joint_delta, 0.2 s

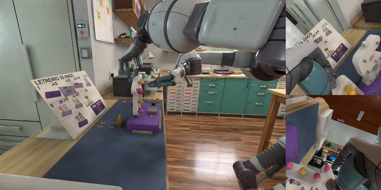R joints 125 40 -98 130 9 -51 9, 718 62 228, 96 0 -27, 1 100 2, 15, tips 22 33 154, 23 83 155, 9 54 93. L joints 128 39 -84 97 76 -69 35, 826 71 248, 1 0 -100, -91 42 -1, 0, tips 30 -54 100, 26 -58 153, 8 -55 93. Torso joints 390. Base. Camera 683 716 354, 12 -96 -27, -99 -13 0

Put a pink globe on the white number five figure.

R518573495533581527532501t500500500i500500500m500500500 L502480499482498499502500t500499500i500499500m500500500 T498 B500500500
